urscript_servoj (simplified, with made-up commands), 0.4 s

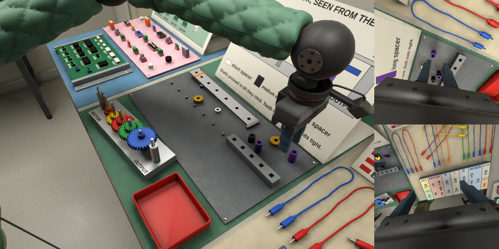R joints 135 67 -109 103 -68 108 -143, 659 -480 282, 0 0 -100, 0 -100 0, 110. L joints 106 6 -99 81 106 -86 -7, 778 -214 64, -1 1 -100, -99 -17 1, 29. Torso joints 482. Camera 421 -437 485, 34 63 -70, 86 -51 -4
right: servoj([2.3609, 1.1698, -1.9054, 1.7998, -1.1923, 1.8862, -2.5029])
right: rq_move(0)
left: servoj([1.8451, 0.0964, -1.7198, 1.4109, 1.8583, -1.4989, -0.1159])
left: rq_move(189)
set_torso([0.482])

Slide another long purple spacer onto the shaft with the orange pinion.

right: servoj([2.3617, 1.1696, -1.9049, 1.8013, -1.1914, 1.8864, -2.5011])
left: servoj([1.8427, 0.0719, -1.7290, 1.3638, 1.8555, -1.4902, -0.1394])
